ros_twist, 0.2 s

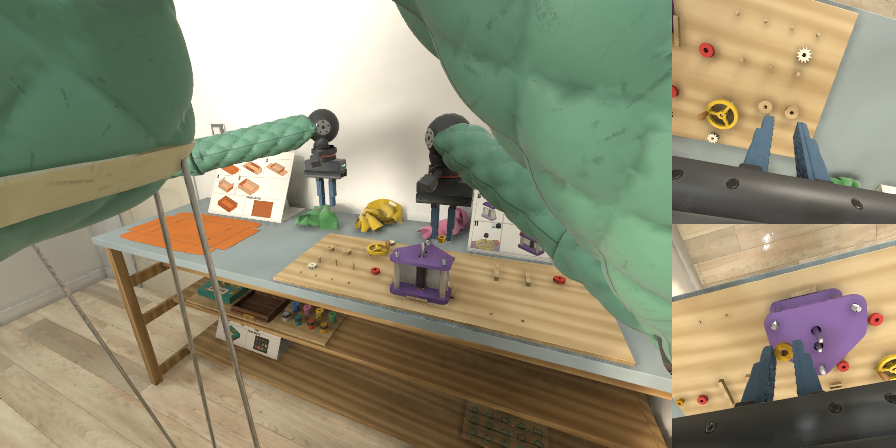R 608 -316 173, 0 -1 -100, 4 100 -1, 19. L 709 15 190, 0 0 -100, 3 100 0, 23. Base. Camera -77 -389 458, 84 41 -36, 42 -91 -5

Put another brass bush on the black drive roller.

right_twist: {linear: {x: 0.036, y: 0.141, z: 0.038}, angular: {x: 0.00, y: 0.00, z: 0.00}}
right_gripper: {position: 0.000}
left_twist: {linear: {x: 0.002, y: -0.001, z: -0.001}, angular: {x: 0.00, y: 0.00, z: 0.00}}
left_gripper: {position: 0.023}
cmd_vel: {linear: {x: 0.000, y: 0.000}, angular: {z: 0.00}}
